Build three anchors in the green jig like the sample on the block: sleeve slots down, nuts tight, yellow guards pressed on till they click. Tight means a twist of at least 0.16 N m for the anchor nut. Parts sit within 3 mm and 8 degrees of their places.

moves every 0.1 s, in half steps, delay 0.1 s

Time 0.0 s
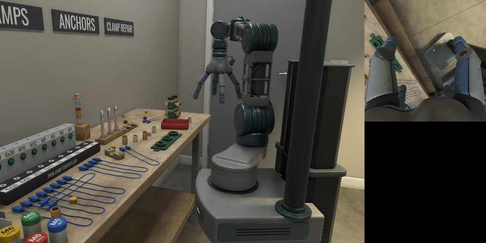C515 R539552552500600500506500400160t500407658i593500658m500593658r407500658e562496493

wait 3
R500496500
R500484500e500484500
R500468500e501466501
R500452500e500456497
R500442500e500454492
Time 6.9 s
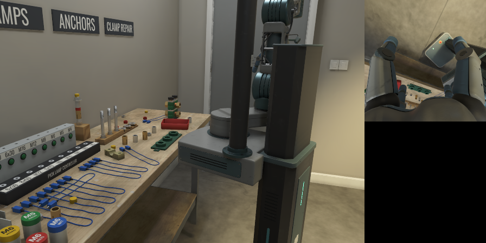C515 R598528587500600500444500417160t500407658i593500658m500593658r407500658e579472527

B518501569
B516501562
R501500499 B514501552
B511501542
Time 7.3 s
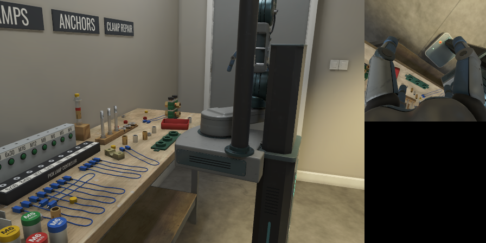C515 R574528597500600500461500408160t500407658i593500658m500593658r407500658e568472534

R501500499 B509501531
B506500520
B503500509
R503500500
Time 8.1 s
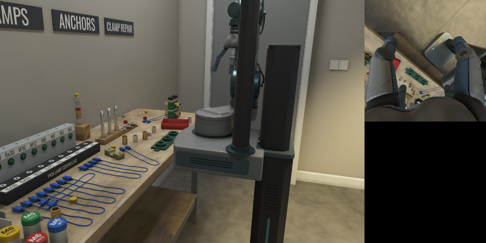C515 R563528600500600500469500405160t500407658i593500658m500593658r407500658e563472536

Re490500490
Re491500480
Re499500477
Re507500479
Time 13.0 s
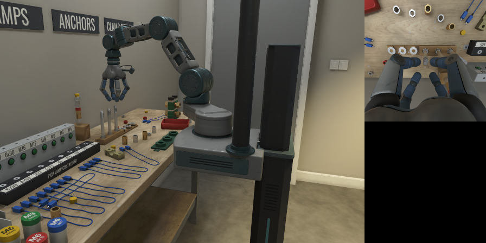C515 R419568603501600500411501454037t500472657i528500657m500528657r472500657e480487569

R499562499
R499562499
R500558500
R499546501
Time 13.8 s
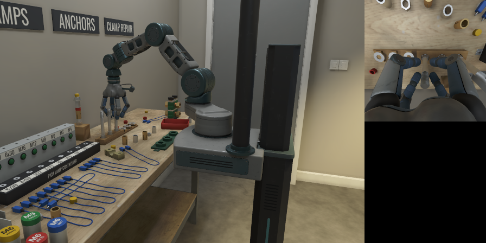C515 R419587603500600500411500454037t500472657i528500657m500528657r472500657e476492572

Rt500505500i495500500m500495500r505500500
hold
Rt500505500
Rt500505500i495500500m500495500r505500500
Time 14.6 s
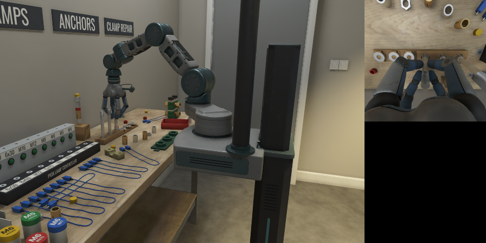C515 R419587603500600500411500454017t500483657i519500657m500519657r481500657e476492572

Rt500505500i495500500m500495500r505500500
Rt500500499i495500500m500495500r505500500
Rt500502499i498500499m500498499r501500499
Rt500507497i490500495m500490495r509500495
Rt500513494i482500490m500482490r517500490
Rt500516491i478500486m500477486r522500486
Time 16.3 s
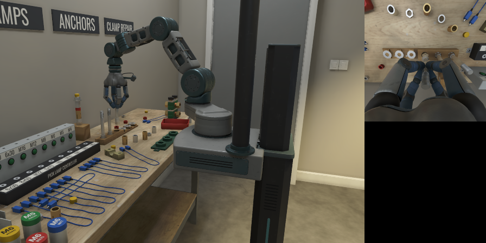C515 R424571599500600500411500454010t500486657i515500657m500515657r486500657e487483566

R588496440
R592510438
R595512438
R593512437499502499500
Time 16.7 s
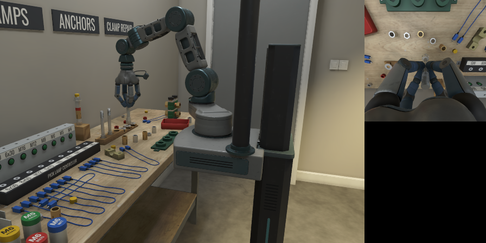C515 R442571587500600501411500454010t500486657i515500657m500515657r486500657e505475559

R592510438
R592510438
R592512438
R589512438e589498485
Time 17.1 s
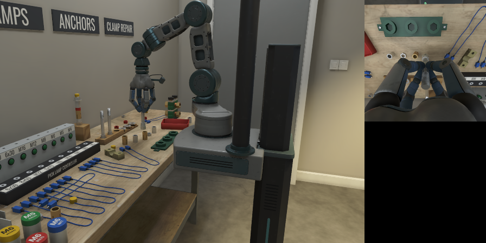C515 R461573573500600501411500455010t500486657i515500657m500515657r486500657e523472552

R581510444e583502494
R564514459e558502497
R540518472
R517518485
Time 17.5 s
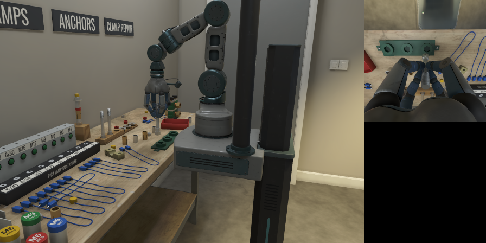C515 R477577563500600501411500455010t500486657i515500657m500515657r486500657e536472551

R504512496
R500508500
hold
hold
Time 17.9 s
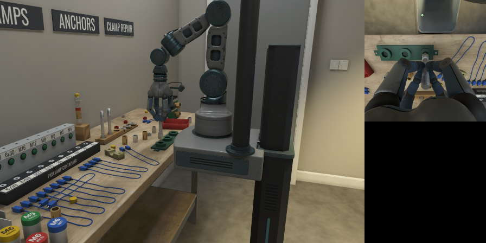C515 R478580562500600500411500455010t500486657i515500657m500515657r486500657e535472551

R500498500
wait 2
R500506500
R501516499
R501520499
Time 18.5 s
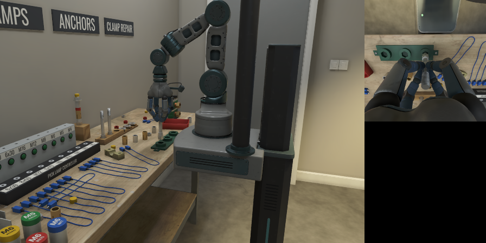C515 R478581562500600500411500455010t500486657i515500657m500515657r486500657e534472551

R503518500
R501514501
R500514500
R500516500500498500500e492506503
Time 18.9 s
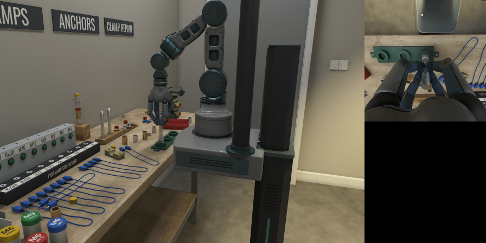C515 R478585562500600500411500455010t500486657i515500657m500515657r486500657e531472552

R500516500e493508502
R501510499t500513493m500477486r520500488
hold
hold
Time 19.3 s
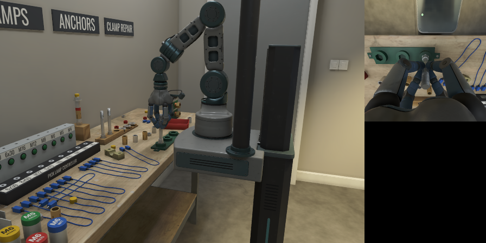C515 R478587562500600500411500454009t500486657i515500657m500515657r486500657e530473552

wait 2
R500502500t500507497i489500495m500488494r510500495
Rt500500501i500500501m500501500r499500500
Rt500498500i502500500m500502500r498500500
Rt500496500i504500500m500504500r496500500
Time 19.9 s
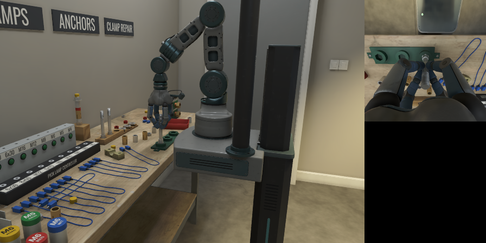C515 R478587562500600500411500454012t500485658i516500658m500516658r484500657e530473552

Rt500489499i510500499m500510500r490500500
R500500500t500485499i515500499m500514499r485500500
Rt500489500i511500500m500511500r489500500
Rt500495500i506500500m500505500r494500500
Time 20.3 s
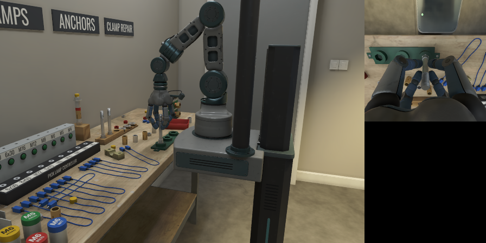C515 R478588562500600500411500454035t500473657i527500657m500527657r474500657e530473552

hold
hold
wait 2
R500484500
R500464500
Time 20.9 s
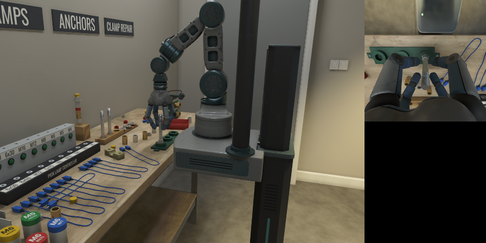C515 R478587562500600500411500454040t500470657i530500657m500529658r470500657e531473552

R501436499
R497418494
R491416478500502500500
R485428458
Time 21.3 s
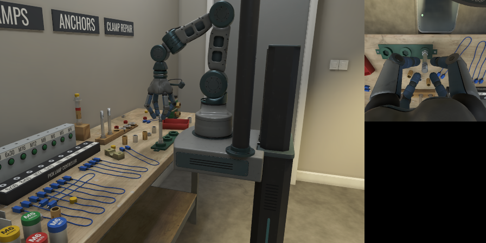C515 R477571560500600500411500455040t500470657i530500657m500529658r470500657e541474550

R474458431
R465488412499502499500e465494508
R459508401
R464518396499502499500
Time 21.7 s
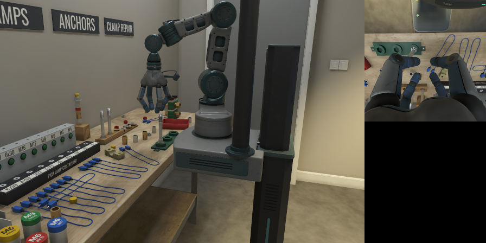C515 R471566544500600501410501456040t500470657i530500657m500529658r470500657e536473552

R461522396499502501500
R461524396
R462522398497502500500
R462520398497502500500
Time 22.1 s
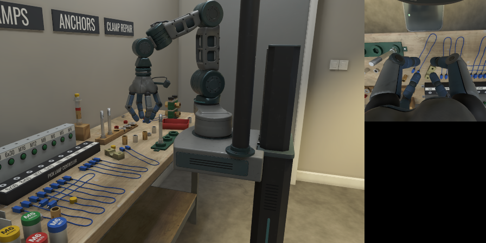C515 R462571522500600500410500457040t500470657i530500657m500529658r470500657e520473549

R461522399499502501500
R462522398500502500500
R462522398500502500500
R461522399499502501500
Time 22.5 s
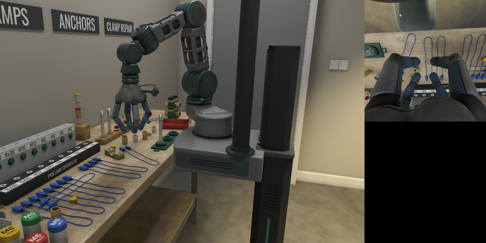C515 R454576501501600501409501459040t500470657i530500657m500529658r470500657e503475539

R462520400499502501500
R464520399497502500500
R462522398497502500500
R461522399499502501500
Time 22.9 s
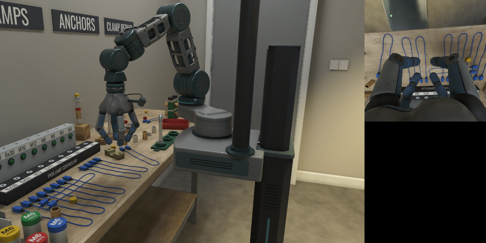C515 R446580480501600500408501460040t500470657i530500657m500529658r470500657e489480525

R461520399499502501500e447536428
R461520399499502501500
R462520400499502501500
R461522399499502501500
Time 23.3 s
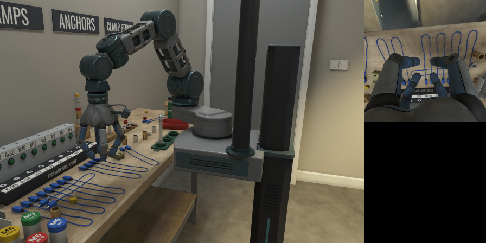C515 R437584459501600500408501462040t500470657i530500657m500529658r470500657e477487509

R462522398499502501500
R464520399499504501500
R462520400
R462522400499502501500
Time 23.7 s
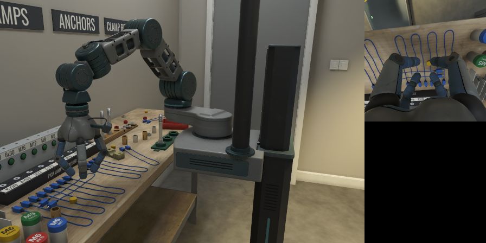C515 R429589437501600500407501464040t500470657i530500657m500529658r470500657e467496492

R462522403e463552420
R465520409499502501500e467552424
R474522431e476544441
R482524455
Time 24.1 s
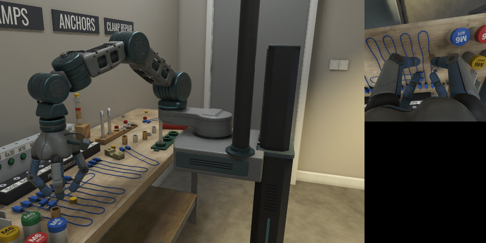C515 R422594419501600501406501465040t500470657i530500657m500529658r470500657e459506476

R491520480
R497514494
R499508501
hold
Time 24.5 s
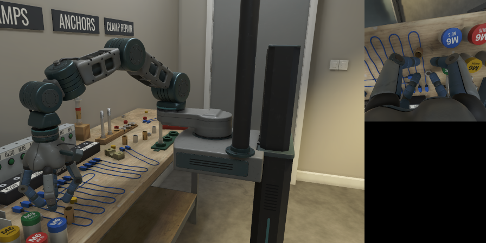C515 R420597416500600500406500465040t500470657i530500657m500529658r470500657e458509473

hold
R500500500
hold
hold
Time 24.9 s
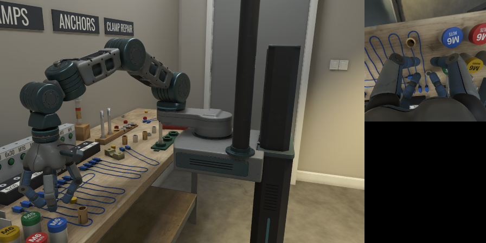C515 R420597416500600500406500465040t500470657i530500657m500529658r470500657e458509473

hold
R511492503
R526486502
R550484506
R567486508500498500500
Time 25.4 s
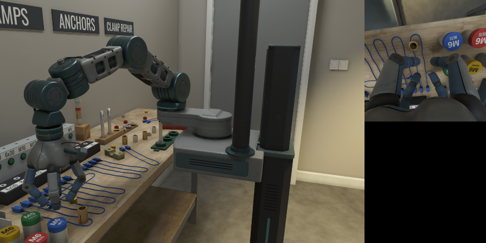C515 R425595417500600500406500465040t500470657i530500657m500529658r470500657e461506475

R562496507
R545508505
R521514501
R507514501
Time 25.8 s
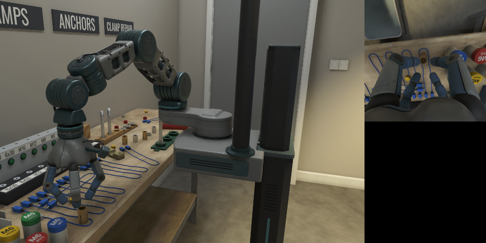C515 R435596417500600500407500464040t500470657i530500657m500529658r470500657e466503477

hold
R499506501
hold
hold
